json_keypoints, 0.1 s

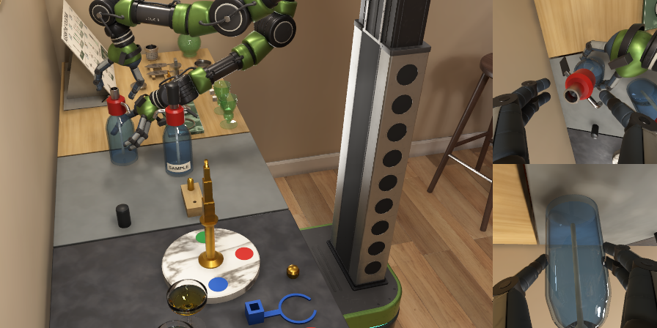R 668 -103 76, 74 32 -59, -40 92 0, 76, tips 0 -46 145, 12 47 146, -12 46 146. L 666 -101 238, 33 -9 -94, -91 26 -34, 73, tips 0 46 145, 12 -45 146, -12 -45 147. Base. Camera 653 1363 951, -20 -80 -57, -97 24 0
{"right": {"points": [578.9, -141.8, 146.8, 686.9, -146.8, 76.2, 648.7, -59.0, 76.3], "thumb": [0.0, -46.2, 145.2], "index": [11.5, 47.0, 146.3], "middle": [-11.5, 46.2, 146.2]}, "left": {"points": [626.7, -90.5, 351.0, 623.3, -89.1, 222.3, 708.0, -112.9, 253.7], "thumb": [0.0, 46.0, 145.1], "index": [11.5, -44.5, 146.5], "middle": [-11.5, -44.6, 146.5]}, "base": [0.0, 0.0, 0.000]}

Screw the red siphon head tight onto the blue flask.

{"right": {"points": [578.3, -141.9, 148.0, 683.5, -140.1, 77.5, 651.2, -65.9, 77.6], "thumb": [0.0, -16.6, 140.9], "index": [11.5, 21.8, 142.7], "middle": [-11.5, 22.0, 142.8]}, "left": {"points": [623.6, -116.3, 348.8, 623.6, -116.2, 219.9, 705.6, -85.8, 254.2], "index": [11.5, -44.9, 146.5], "middle": [-11.5, -44.6, 146.3]}, "base": [0.2, -0.2, 0.000]}
